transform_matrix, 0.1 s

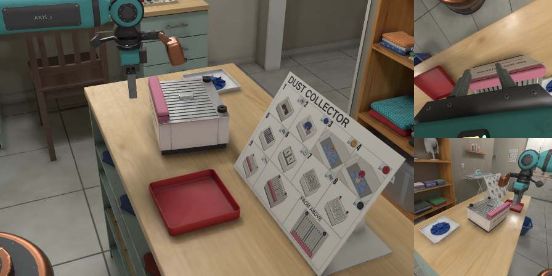R 546 -272 189, 0 0 -100, 58 82 0, 56. Camera -144 -1240 775, 60 59 -54, 70 -71 1
matrix: -0.818 0.576 -0.002 0.546 0.576 0.818 -0.002 -0.272 0.000 -0.002 -1.000 0.189; gripper: 0.056

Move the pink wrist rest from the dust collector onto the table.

matrix: -0.513 0.858 -0.003 0.568 0.858 0.513 0.000 -0.273 0.002 -0.003 -1.000 0.199
